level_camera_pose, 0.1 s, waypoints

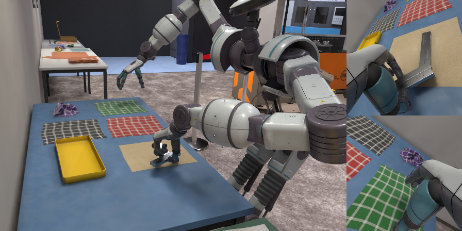R -243 444 1811, 0 100 0, -93 0 -37, 119, tips 21 -14 152, 30 130 154, 6 130 155. L -9 547 1039, 0 100 1, 77 0 -64, 13, tips 24 -36 133, 26 -83 135, 9 -55 78. Base. Camera 1433, 1 33 94, 100 -4 0
R439611703500600500407500463119t500500500i500500500m500500500 L498637510500600501577500436013t500500500i500500500m500500500 B500500500

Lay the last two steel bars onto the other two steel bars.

L497636514499600501585501447000t501487494i502513495m500500501
